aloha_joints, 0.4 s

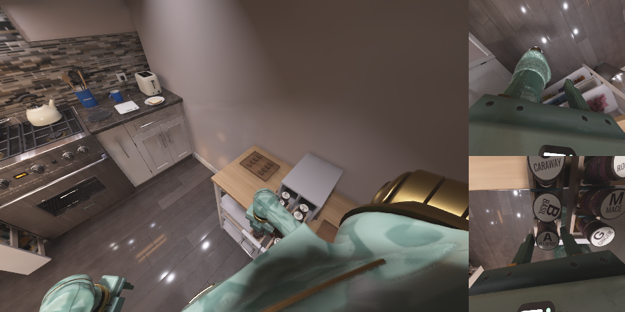R joints -17 12 -5 114 49 -118 113, 243 -259 990, -1 0 -100, -90 -44 1, 51. L joints -8 24 -20 115 61 -121 124, 271 235 1017, 0 -1 -100, 82 -57 1, 71. Torso joints 619. Base. Head -31 45. Camera 82 -42 1660, 61 -37 -70, -52 -85 0
[-0.136, 0.416, -0.341, 2.012, 1.070, -2.117, 2.163, 0.64, -0.296, 0.205, -0.095, 1.989, 0.861, -2.064, 1.980, 0.47, 0.619, 0.000, 0.000, 0.000, -0.549, 0.782]

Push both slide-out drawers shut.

[-0.136, 0.416, -0.341, 2.013, 1.070, -2.117, 2.162, 0.64, -0.355, 0.121, -0.185, 2.069, 0.765, -2.108, 2.057, 0.47, 0.619, 0.000, 0.000, 0.000, -0.546, 0.781]
